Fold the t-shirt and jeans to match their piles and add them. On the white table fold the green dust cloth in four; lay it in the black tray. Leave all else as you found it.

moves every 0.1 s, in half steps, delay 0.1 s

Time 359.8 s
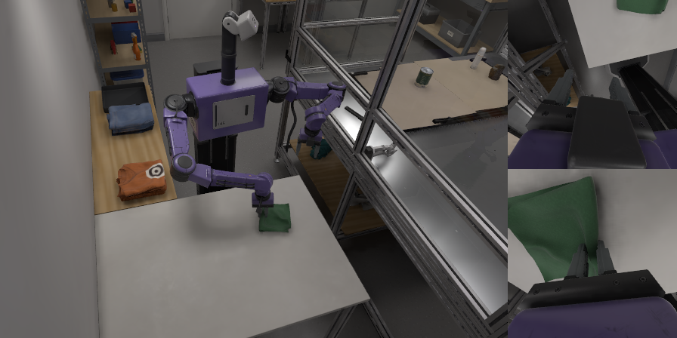C544 R538829512510600500400510499020e451753506 L583775561500600500400500510071e620736634

hold
hold
R500502500500500500497
R500502500500500500490
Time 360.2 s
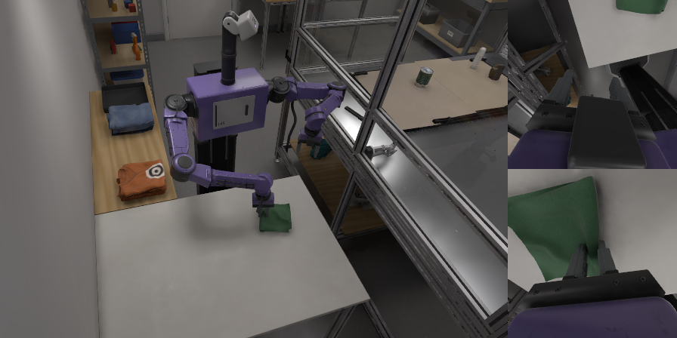C544 R538829512510599500401510499023e451753506 L583775561500600500400500510071e620736634

hold
R500500500500500500507
hold
L500500500
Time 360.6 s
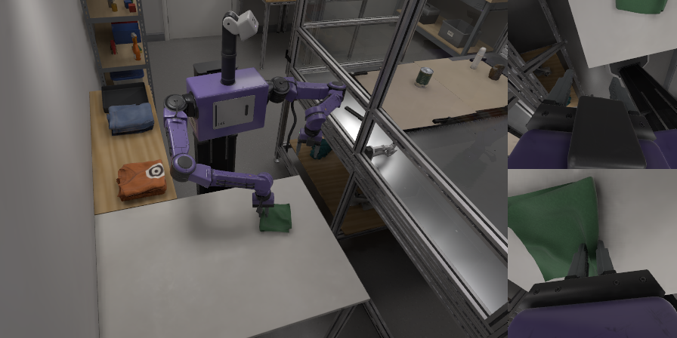C544 R538829512510599500401510499022e451753506 L583775561500600500400500510071e620736634

hold
R500502500500500500493
R503502500500500497500
R507500500501500496494
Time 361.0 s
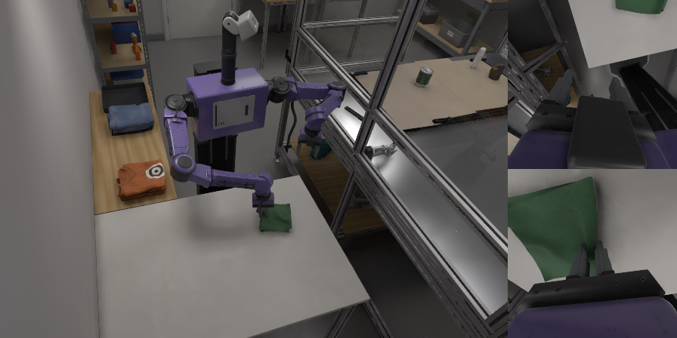C544 R538829512510599500401510499016e451753506 L583775561500600500400500510071e620736634

R509500501500500493500
R510500500499500494492
R510500500
R510498500500500497493
